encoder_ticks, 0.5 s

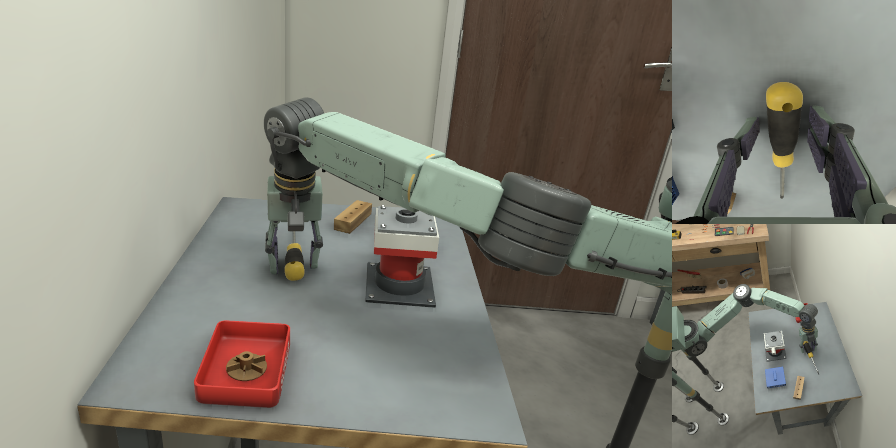R joints -26 109 91 76 65 86 -141, 800 -180 22, 0 -17 -99, 100 0 0, 54. Torso joints 494. Base. Camera 820 630 473, -10 -90 -43, -100 9 4
1751,3288,3079,2915,2789,3031,449,54,494,0,0,2048

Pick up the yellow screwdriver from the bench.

1751,3288,3079,2915,2788,3031,449,15,494,0,0,2048
